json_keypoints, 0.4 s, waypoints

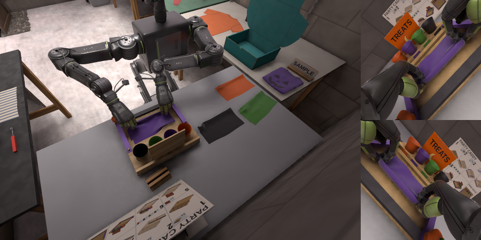R 387 -388 38, 14 -1 -99, 96 26 13, 0, tips 17 43 122, 24 57 125, 6 55 124, -10 43 56, -22 41 51. L 391 -208 37, 13 0 -99, -95 29 -13, 0, tips 17 -43 122, 23 -58 124, 6 -56 124, -10 -43 56, -22 -42 51. Base. Camera 874 -416 725, -47 30 -83, 53 85 1
{"right": {"points": [370.9, -387.3, 157.2, 377.6, -390.8, 37.0, 396.7, -385.6, 39.6], "thumb": [17.0, 42.7, 122.1], "index": [23.6, 57.2, 124.7], "middle": [5.7, 55.1, 123.7], "ring": [-9.7, 42.8, 56.0], "little": [-21.7, 41.5, 51.2]}, "left": {"points": [375.0, -207.1, 155.6, 381.6, -204.7, 35.4, 400.5, -210.5, 37.9], "thumb": [16.8, -42.5, 121.8], "index": [23.3, -57.6, 124.5], "middle": [6.0, -55.9, 123.6], "ring": [-10.4, -43.3, 55.6], "little": [-22.0, -42.0, 50.9]}, "base": [0.0, 0.0, 0.000]}

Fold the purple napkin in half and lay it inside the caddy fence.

{"right": {"points": [390.1, -387.3, 187.3, 395.6, -390.2, 67.1, 414.8, -385.0, 69.5], "thumb": [16.1, 49.2, 119.2], "index": [22.5, 51.3, 122.6], "middle": [6.3, 52.6, 121.9], "ring": [-9.8, 42.4, 56.1], "little": [-21.4, 41.5, 51.2]}, "left": {"points": [389.3, -204.6, 185.6, 395.3, -201.5, 65.4, 414.3, -207.3, 67.9], "thumb": [16.6, -48.8, 119.8], "index": [22.5, -52.8, 122.7], "middle": [5.8, -52.9, 122.3], "ring": [-10.6, -43.6, 55.3], "little": [-21.5, -42.0, 50.9]}, "base": [0.4, -0.1, 0.000]}
